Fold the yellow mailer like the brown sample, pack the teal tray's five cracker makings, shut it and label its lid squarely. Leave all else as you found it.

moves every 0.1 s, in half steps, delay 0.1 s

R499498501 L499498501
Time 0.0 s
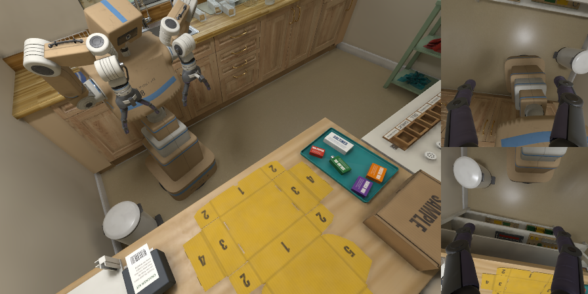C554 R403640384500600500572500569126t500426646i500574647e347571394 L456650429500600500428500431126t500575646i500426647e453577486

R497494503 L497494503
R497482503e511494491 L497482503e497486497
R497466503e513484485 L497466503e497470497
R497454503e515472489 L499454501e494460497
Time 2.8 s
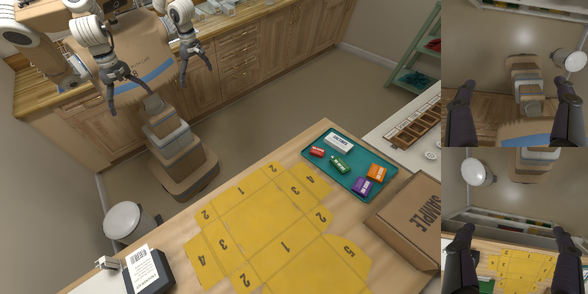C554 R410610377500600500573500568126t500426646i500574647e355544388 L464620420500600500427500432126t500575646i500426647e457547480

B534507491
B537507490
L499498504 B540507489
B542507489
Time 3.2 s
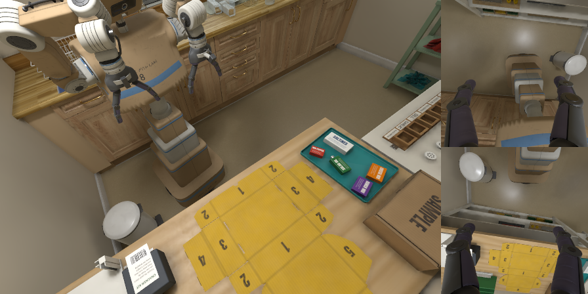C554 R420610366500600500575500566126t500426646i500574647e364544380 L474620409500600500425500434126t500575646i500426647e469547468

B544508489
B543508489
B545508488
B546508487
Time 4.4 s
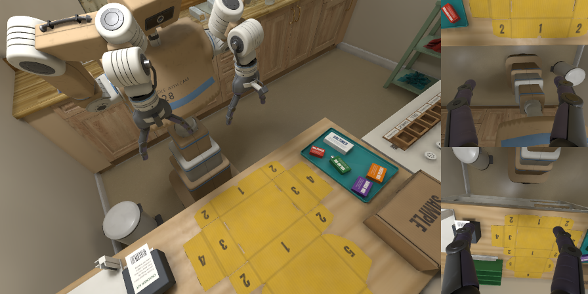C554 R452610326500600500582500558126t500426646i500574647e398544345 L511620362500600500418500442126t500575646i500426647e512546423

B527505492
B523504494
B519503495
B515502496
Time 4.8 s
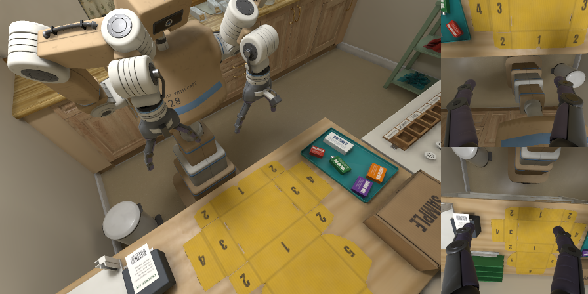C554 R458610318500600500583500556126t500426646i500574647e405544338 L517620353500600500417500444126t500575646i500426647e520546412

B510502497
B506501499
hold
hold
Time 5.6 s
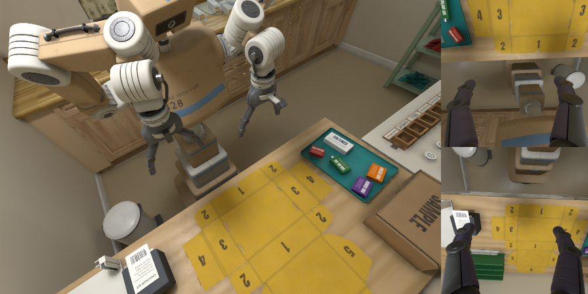C554 R460610315500600500583500555126t500426646i500574647e408544334 L519620349500600500417500445126t500575646i500426647e524546408

R512536463490500491500t500512500i500488500e487510478 L529530477488500495500t500495502i500506502
R517548451487498488500t500511500i500489500e486516471 L538540470485500492500t500489503i500518504
R518552447487498488500t500508499i500490499e490522464 L542542468484502491500t500499499i500503499
R518552447485500487500t500506500i500489500e493532456 L542544468483502492500t500500498i500500498
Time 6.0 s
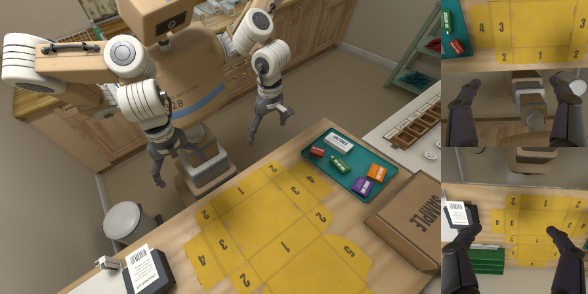C554 R463620305506599492583499556104t500439646i500560647e405547328 L527628343505599491416499445108t500564648i500440649e530550406

R520552445485500487500t500505500i500489500 L544546466481500491500t500502498i500496497
R520552445485498487500t500506500i500488500 L544544466481500491500t500499500i500499500
R520552445484498485500t500507500i500489500 L542542465481502491500t500489502i500516502
R520554445484500485500t500508500i500489500 L544544466481502491500t500498500i500501500
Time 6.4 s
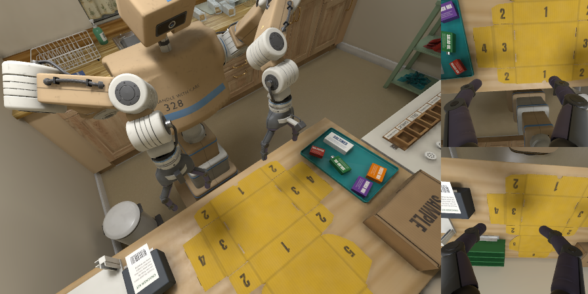C554 R468632292516597482582497557082t500447646i500546647e404555320 L537638334511597478416497446107t500563647i500439648e537557404

R518554444485500487500t500508500i500488500 L544546466481502491500t500494500i500508501
R521554444485500487500t500508500i500488500 L545546465481500491500t500504498i500492498e534548483
R521554444485498487500t500508500i500494500 L545546465481500491500t500503499
R518554444485498487500t500508500i500495500 L545546465481500491500
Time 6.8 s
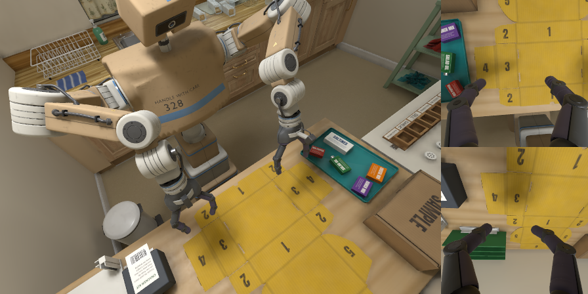C554 R473645279525593472581495558060t500457646i500534647e405564313 L547649326516592465415495447106t500562646i500440647e544565402

R518552447484500485500t500511500i500496500 L542544465484502491500e529558486
R518552444484500485500t500501500i500496499e504560469 L544544466484502491500e528558487
R520554442485498487500t500509498i500483496e505566470 L545546465481500491500e522554487
R521554444484498488500t500502499i500497499e506570473 L543546464481500491500e522560493
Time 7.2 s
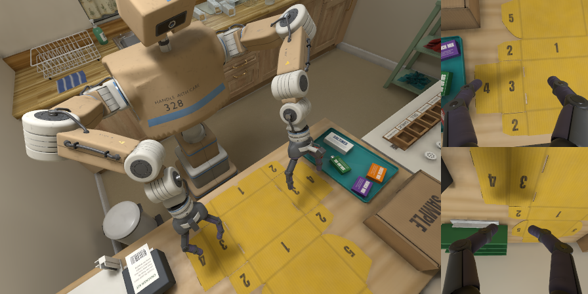C554 R477655268533587464581494559049t500464646i500530646e405572308 L556658318521587456415494448110t500564646i500437647e548574400

R520552445482500487500t500511498i500489497e503576476 L542544465481502491500e525570493
R518552444484500485500t500502501i500508502 L544546466481502491500e522574493
R517552445485498487500 L542546468483502492500e514566494
R518556447485498487500e512578489 L541548469483500492500e511572494
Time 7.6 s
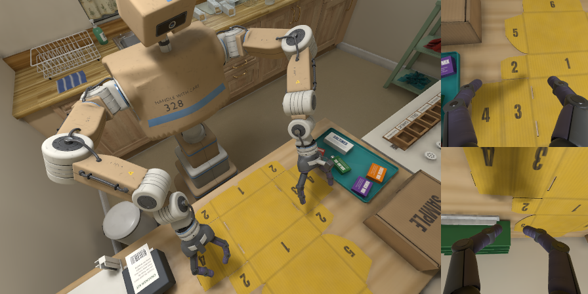C554 R482667255540580455580493560036t500471645i500524645e405586303 L566668310526580445414493450110t500564646i500437647e553587399

R517560451487500488500e512582495 L533550473485500492500e504574490
R508560470491500492500 L520552483490500493500e495562490
R502552489 L505548494494502497500e492546490
R500532500496500499500 L499528501
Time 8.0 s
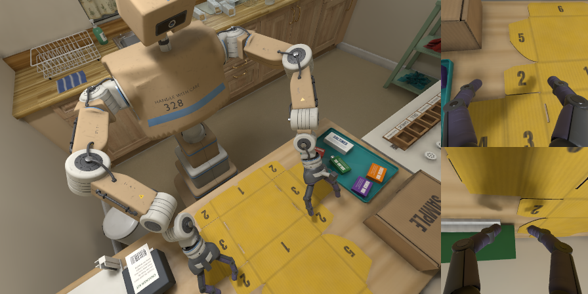C554 R485680246546574450579492561043t500470646i500530647e408600302 L573680304529573439414493450110t500564646i500437647e555600397

hold
L499494501
hold
hold
hold
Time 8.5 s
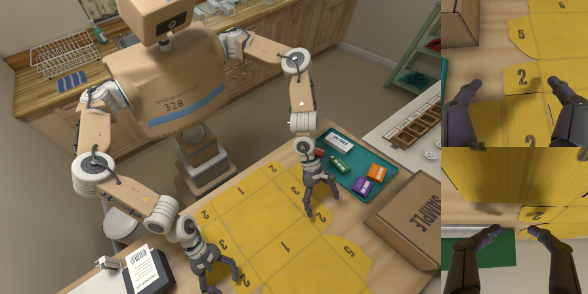C554 R485683246546573449579493561043t500470646i500530647e408604302 L572682304529573438413492451110t500564646i500437647e554603397

R497494503 L499496504
R496494504 L497494506
hold
hold
hold
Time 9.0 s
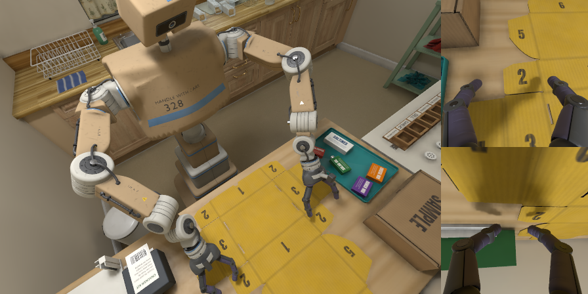C554 R485683246546573449579493561043t500470646i500530647e408604302 L572682304529573438413492451110t500564646i500437647e555603397

R496514507 L495514506
R492530512 L493532510
R495532509 L495534509
R497524506 L497522506
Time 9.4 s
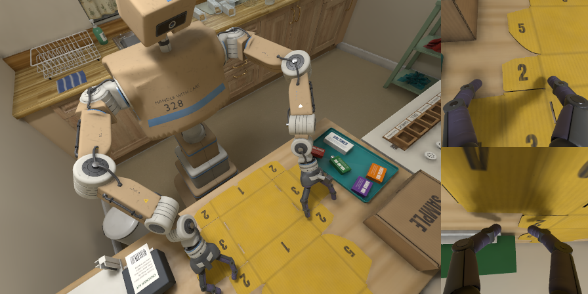C554 R485689247546573449579493561043t500470646i500530647e408607302 L571688305529573438413492451110t500564646i500437647e554606397

R493512510 L495512512
R488504519 L490502518
R484504524t500499500 L484502524
R483504528 L482502526
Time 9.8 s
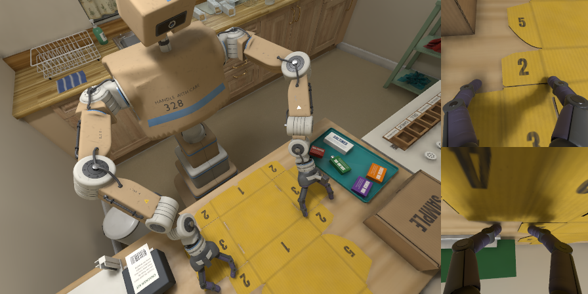C554 R483689249546572448579493561043t500470646i500530647e407608302 L570689307529573438413493451111t500564646i500437646e555607398

R480504531 L482502529
R478504534 L481502534i500501501
R476504535t500499501 L479502535
R476504535t500498501 L478502534
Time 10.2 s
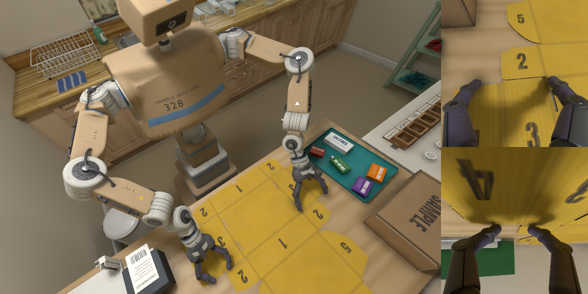C554 R480690255546572448579493561043t500470646i500530647e402606300 L566689313529573438413493451111t500564646i500436647e558605401

R476504532e484494497 L478502534
R478504531e489494498 L479502532i500502500
R479504532 L480502531
R480504531 L483502528
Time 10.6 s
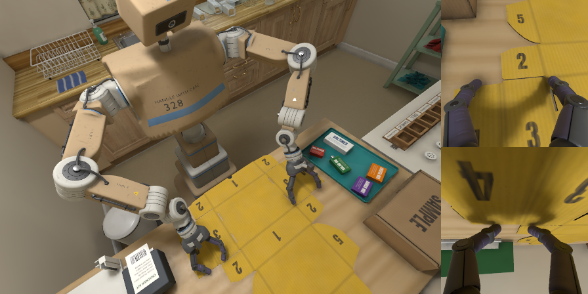C554 R475689261546572448579493561044t500470646i500530647e398604300 L562689319529573438413493451111t500564646i500437647e560604404

R483506525 L486502525
R484506521 L487502521
L489502515
L495502509
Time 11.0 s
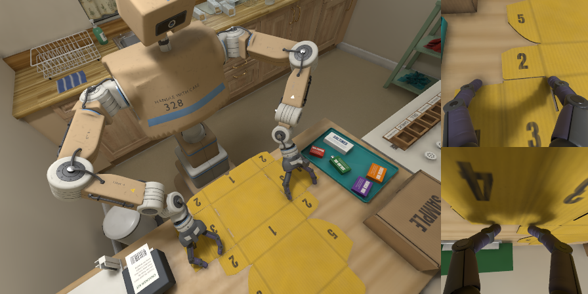C554 R473689265546572448579493561044t500469646i500530647e395604299 L560689323529573438413493451110t500564646i500437647e562603406

R495504506
hold
hold
R496476507 L489482501
R497448519501494501500 L477464496503498503500
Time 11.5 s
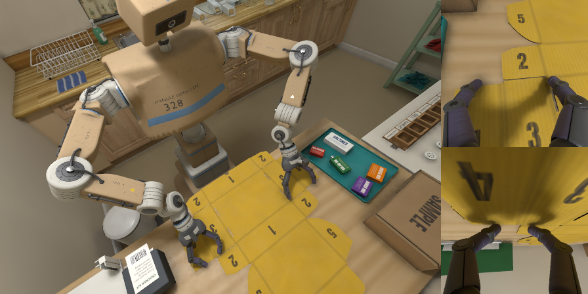C554 R473689265546572448579493561044t500469646i500530647e395604299 L560689323529573438413493451110t500564646i500438646e562603406

R501448547496480507500 L452466484510496504500
R503470578489466515500t500501500 L427484477514496505500i500499500
R504486595485458519500 L415490469517494505500
R506494605487454521500 L410492468519494503500
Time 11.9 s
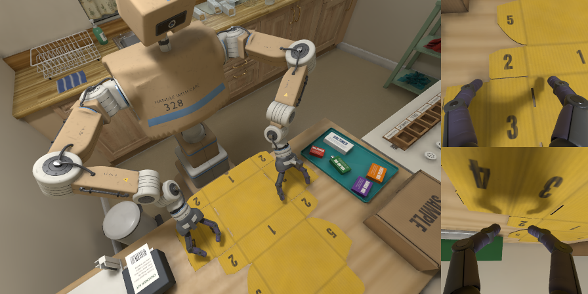C554 R473681275548574453570500571045t500468647i500530647e392597299 L550684320528577443414494449110t500564646i500438647e556599399

R506494605487454521500 L413494471519494503500
R506494607486452522500 L418496472516494503500
R506494607484452521500e550480513 L439510481511496502500
R507496609482450517500e556482515 L465526491507498501500
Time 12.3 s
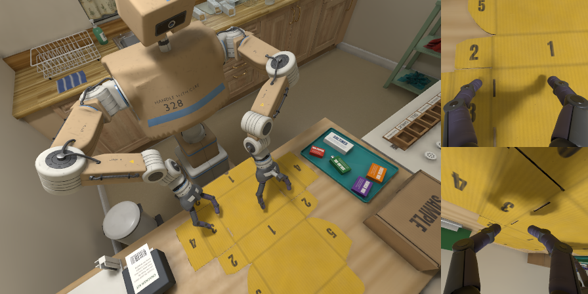C554 R474680301552577464535520592044t500469647i500530647e401592301 L529684313528585456417499445110t500564646i500437647e535600383

R509496607481448515500e558482520 L486532498
R507496606481448515500e562484524 L497526500
R506496607481448515500e567484530 L500516503499500501500
R507498603482450514500e570488536
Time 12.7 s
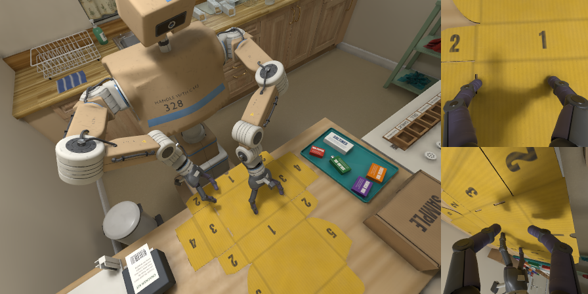C554 R475680321555579472500533594044t500469647i500530647e412589305 L526689312528586458417500444111t500564646i500437647e532604382

R507518582485458511500e561510531
R505540558490470508500
R504554528496484504500
R504554501 Lt500499500i500501500
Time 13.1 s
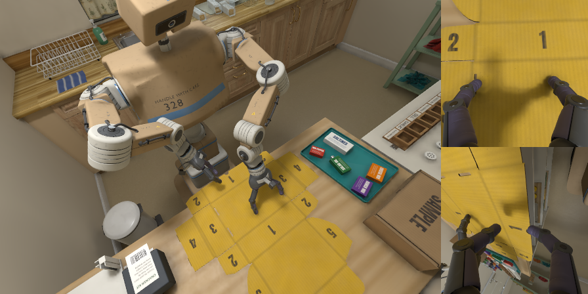C554 R477684339556580481469542585044t500469647i500530647e426591311 L527690312527586457417498444111t500564646i500437646e532604382

R512530481
R516502474
R513472479500500500500 Lt500499501
R511452485
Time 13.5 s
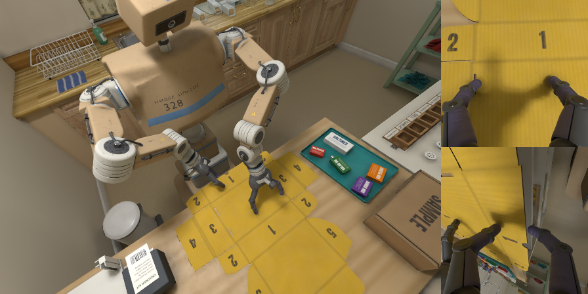C554 R479692336556581482466542584044t500469647i500530647e422599308 L526690312527586457417498444111t500564645i500436646e533604382

R515444484e490448502 Li500502501
R519442476i500496499e483446501
R522444469i500493499
R526446462i500490499
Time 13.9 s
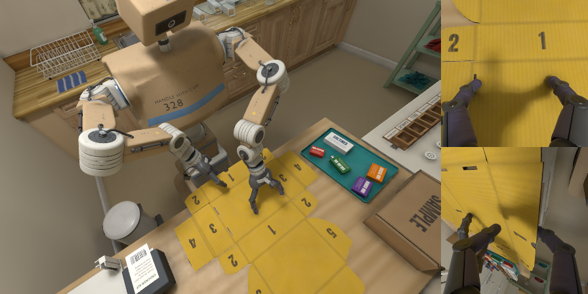C554 R482681332556581482466543584051t500469647i500537647e420589308 L526689311527586457417498444111t500564646i500436646e533604382

R531454453i500488498
R535462449i500486498
R539478444i500483498 Lt500498501i500502501
R541496443i500481497
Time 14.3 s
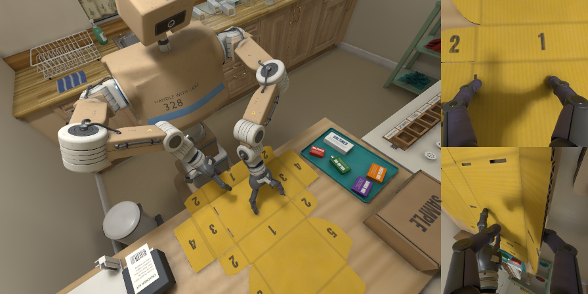C554 R488673324555581482465542584054t500469647i500540647e415583307 L527689311527586457418498443111t500564646i500436646e533604382

R535514449i500480497e501518496 Li500503501
R527524457i500480496
R518528474i500483497
R509528487 Li500502501
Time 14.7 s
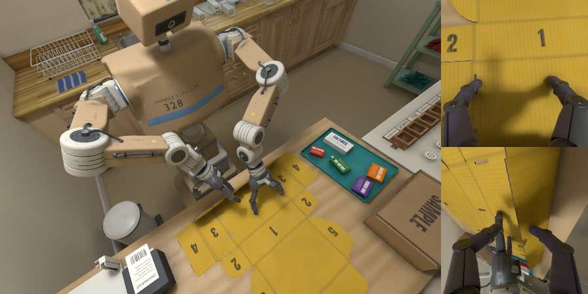C554 R495676313555581482465542584044t500469647i500530646e415587306 L527690311527586457418498443111t500564646i500437647e532604382

R503518494 Lt500497501
Ri500495500
R501506493i500497501
Ri500498501 L499508507504502498500t500496501
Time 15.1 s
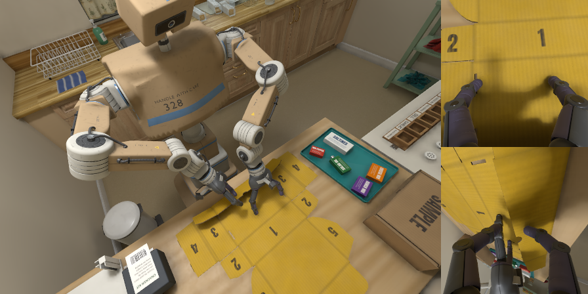C554 R496679312556581483466542584037t500469647i500523644e415590306 L527689311528586457418498443111t500565646i500438647e532604382

Ri500499502
Ri500501502 Li500501500
Ri500502502
Ri500503503
